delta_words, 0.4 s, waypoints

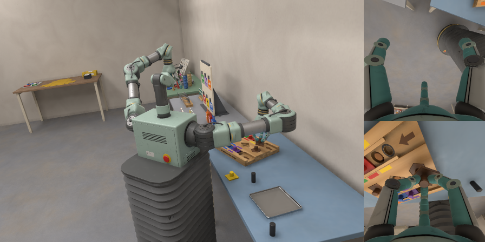R 378 709 1381, -12 99 -5, -45 -10 -89, 16, tips 0 -17 146, 15 8 146, -13 7 146. L -122 433 1756, 0 100 0, 82 0 -57, 142, tips 0 82 147, 71 -41 147, -71 -41 147. Base. Camera 1648, -4 37 93, 99 11 0

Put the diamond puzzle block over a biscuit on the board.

R left 55 down 17 away 88 ccw 8 tipleft 2 close 15t500510495i487491493m513493493 L right 0 tipaway 0 B500500500
